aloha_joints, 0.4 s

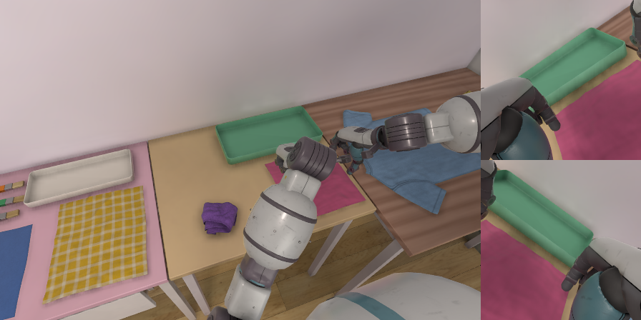R joints 95 63 -98 131 29 -66 79, 580 -198 71, 0 1 -100, 100 7 0, 46, tips 21 13 153, 21 103 155, 8 54 93. L joints 41 14 -38 126 0 -101 38, 579 0 70, -1 -1 -100, -100 3 1, 46, tips 22 -12 153, 21 -103 154, 9 -54 93. Torso joints 464. Base. Camera 156 299 751, 60 -20 -77, -33 -95 -1
[0.722, 0.244, -0.656, 2.199, -0.006, -1.764, 0.672, 0.39, 0.022, -0.012, 0.153, 0.021, -0.103, 0.154, 0.009, -0.054, 0.093, 1.663, 1.107, -1.703, 2.293, 0.509, -1.151, 1.382, 0.39, 0.021, 0.013, 0.153, 0.021, 0.103, 0.155, 0.008, 0.054, 0.093, 0.464, 0.000, 0.000, 0.000]

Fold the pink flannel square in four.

[0.677, 0.261, -0.671, 2.160, -0.035, -1.686, 0.682, 0.39, 0.022, -0.012, 0.153, 0.021, -0.103, 0.154, 0.009, -0.054, 0.093, 1.597, 1.094, -1.713, 2.252, 0.433, -1.114, 1.405, 0.39, 0.021, 0.013, 0.153, 0.021, 0.103, 0.155, 0.008, 0.054, 0.093, 0.464, 0.000, 0.000, 0.000]
